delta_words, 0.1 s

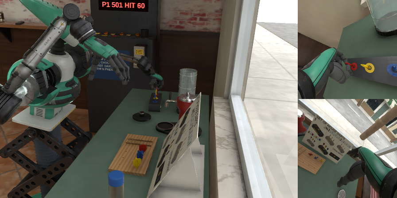R -125 263 858, 0 100 0, 99 0 -16, 96, tips 15 -12 123, 21 106 124, 4 106 125, -13 107 122, -28 104 102. L 63 590 1683, -5 99 10, -89 0 -46, 0, tips 21 -39 105, 19 -54 108, 6 -45 63, -10 -42 56, -22 -41 51. Base. Camera 669, 1 36 93, 100 -2 0

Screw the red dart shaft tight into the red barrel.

R right 1 tipaway 0t500500500 L right 1 down 4 near 3 tipnear 1 cw 24t500484490i504516489m500500500r500500500l500500500 B500500500
